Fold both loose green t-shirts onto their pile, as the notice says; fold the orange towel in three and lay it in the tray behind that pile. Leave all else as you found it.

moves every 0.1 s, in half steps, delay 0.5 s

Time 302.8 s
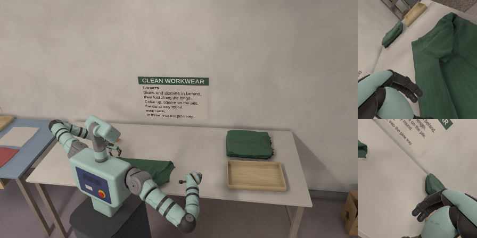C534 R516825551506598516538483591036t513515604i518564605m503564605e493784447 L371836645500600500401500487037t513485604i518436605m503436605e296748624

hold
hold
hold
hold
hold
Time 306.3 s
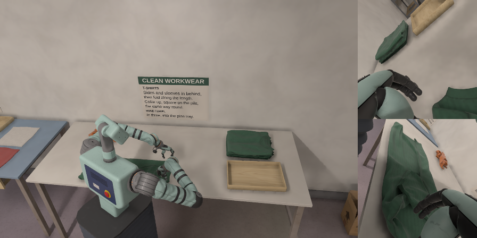C534 R449842589500600500428500569050t513508604i518570605m503571605e501809512 L460843640500600499404499473044t513489604i518432605m503432605e369773640

R498510500 L500510498
R498522502 L500522498
R496526502 L500524498e512512495
R496524502 L500524498
R496524500 L500524498
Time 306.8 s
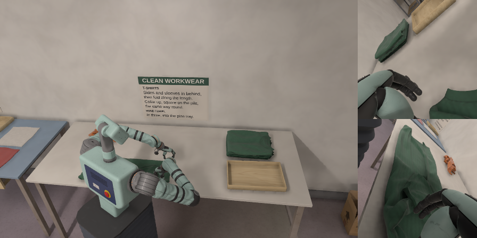C534 R446845590500600500425500566050t513508604i518570605m503571605e500809513 L461844640500600500404500473044t513489604i518432605m503432605e369774640

R496526500 L502526498
R496526502 L502526496
R496524502 L500524498
R498518500 L498518498
R498512498 L498510498
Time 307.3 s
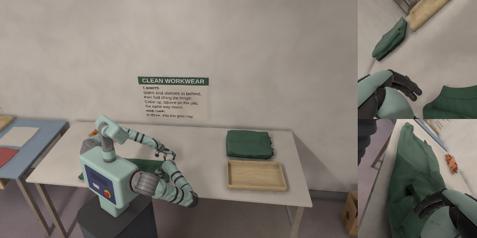C534 R446851591500600500425500566050t513508604i518570605m503571605e497813512 L461851640500600500404500473044t513489604i518432605m503432605e371778639

R498508498 L500508498
R500506498 L500508498
R500504498 L498504498
hold
hold
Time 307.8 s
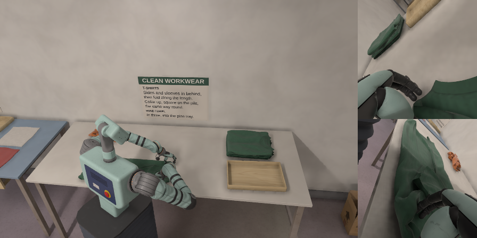C534 R445858591500600500425500566050t513508604i518570605m503571605e495815512 L462858640500600500404500473044t513489604i518432605m503432605e373781637

Rt500504500i500497500m500497500 Lt500497500i500503500m500503500
Rt500506500i500494500m500495500 Lt500494500i500505500m500505500
Lm500505500
Rt500505500m500495500 Li500505500m500505500
Rt500504500i500495500m500495500 Li500505500m500505500
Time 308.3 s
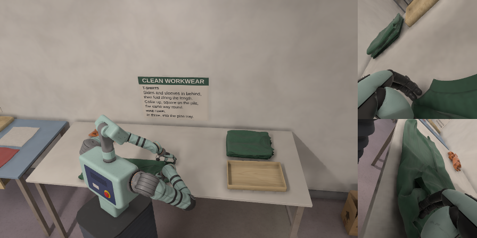C534 R445859591500600500425500566050t513508604i517571605m503571605e494815511 L462859640500600500404500473044t512489604i518432605m503432605e373782637

Rt500504500 Lt500495500i500505500m500505500
Rt500503500i500495500m500495500 Lt501500500i500505500m500505500
Rt500503500 Li500505500m500505500
Rt500503500i500496500m500496500 Li500505500m500505500
Rt500503500i500496500m500496500 Lt500499500i500505500m500505500
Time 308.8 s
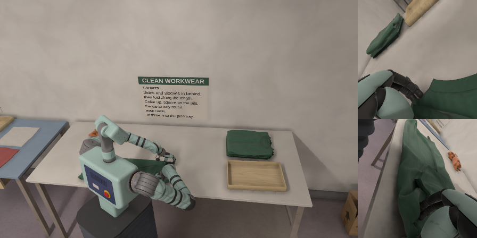C534 R445859591500600500425500566038t513515604i517566605m503565605e494815511 L462859640500600500404500473035t512487604i518439605m504439605e373782637

Rt500503500i500496500m500496500 Li500505500m500505500
Rt500503500i500496500m500496500 Li500505500m500506500
Rt500503500i500496500m500495500 Li500505500m500506500
Rt500503500i500496500 Li500505500m500506500
Rt500503500i500496500m500495500 Li500506500m500506500
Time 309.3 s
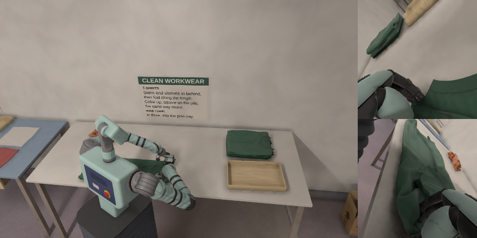C534 R445859591500600500425500566030t513518604i517562605m503561605e494815511 L462859640500600500404500473030t513488604i518446605m504446605e373782637

Rt500504500i501495500m500495500 Li500506500m500506500
Rm500495500 Li500506499m500506499
Rt499503500i500495500m500495500 Li500507498m500505499
Rt499504500i500495500m500495500 Lt501488499i499506498m500503498
Ri500495500m500494500 Lt502472493i498514493m501507495
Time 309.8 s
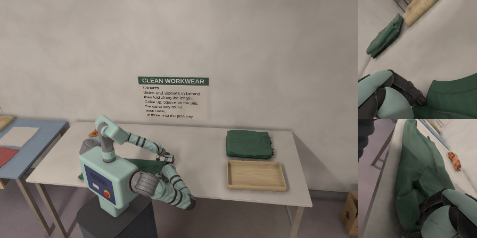C534 R445859591500600500425500566022t513522604i517558605m503557605e494815512 L462859640500600500404500473022t513488604i518453606m504454606e373782637

Rt500504500i500494500m500494500 Lt504459484i497522486m501511492
Rt500504500i500494500m500494500 Lt504461482i497522485m501512493
Rt500504500i500494499m500494499 Lm500511494
Rt500504500i500493499m501494499 Lt505463482i497522485m501511494
Rt500505500i500494499m501494499 Lt505462480i496523484
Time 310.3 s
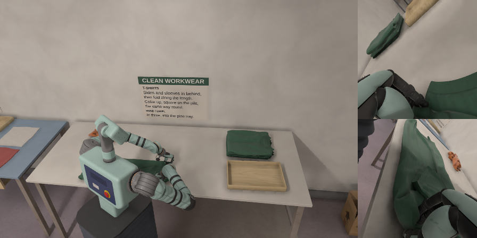C534 R445859591500600500425500566012t512527604i518552606m503551606e494815512 L462859640500600500404500473011t513485604i518461604m504462604e373782637

Rt500505500m500494500 Lt505461480
R500502498t500507500i500494499m500500499 Lt505461479
Rt500502499m500500499 Lt505460479
Rt502520492i498488495m501492496
Rt505535482i497479489m501486494
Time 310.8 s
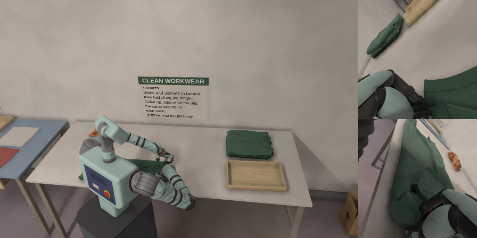C534 R445859591500600500425500566001t512531605i518544606m503544606e494815512 L462859640500600500404500473000t513476603i517464603m504465603e373782637

Rt507545471i496473483m502482491
hold
hold
hold
R500490498498500498500 L498490500500500498500
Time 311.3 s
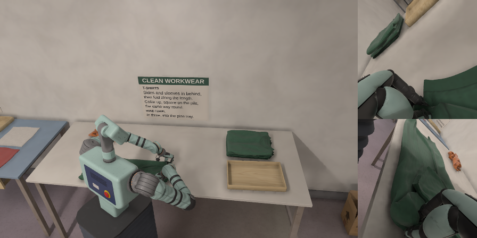C534 R445859591500600500425500566000t512530606i517541605m503544605e494815512 L462859640500600500404500473000t513476604i517464603m504465604e373782637

R496476500498500494500 L494476500500500494500
R494468500498500494500 L494468500500500494500
R492466498500500494500 L492466500498500494500
R492466498500500494500t509540473 L492466498498500494500
R494470498498500494500 L494468498500500494500
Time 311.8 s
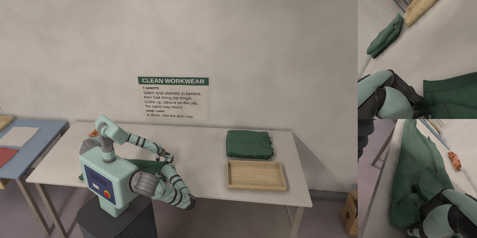C534 R445858591501600500425501566000t511534605i518541605m502543606e495815512 L462858640501600500404500473000t513476604i517464603m504465604e373782637

R496480500 L496480500500500496500
hold
hold
hold
hold
